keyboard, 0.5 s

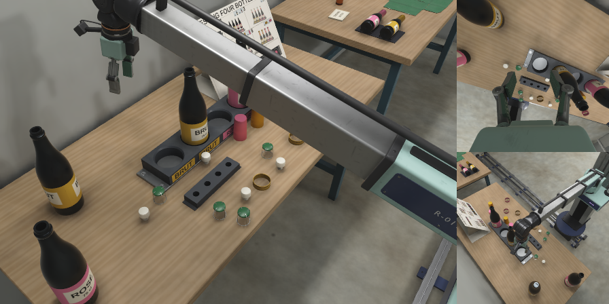R -271 571 840, -11 99 3, 25 0 97, 64. Camera 911, 0 70 71, 100 0 0

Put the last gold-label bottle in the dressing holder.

> a98 f7 s68 q12 j4
